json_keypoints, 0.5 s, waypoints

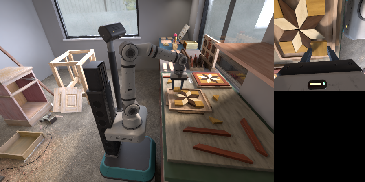R 400 166 91, 0 0 -100, -100 -2 0, 53. Base. Camera 247 -730 630, -15 83 -54, 99 14 -5
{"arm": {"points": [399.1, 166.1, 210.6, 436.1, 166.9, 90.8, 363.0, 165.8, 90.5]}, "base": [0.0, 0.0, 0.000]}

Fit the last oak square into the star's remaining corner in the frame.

{"arm": {"points": [400.4, 167.0, 191.3, 431.8, 166.4, 71.2, 368.3, 165.5, 71.4]}}
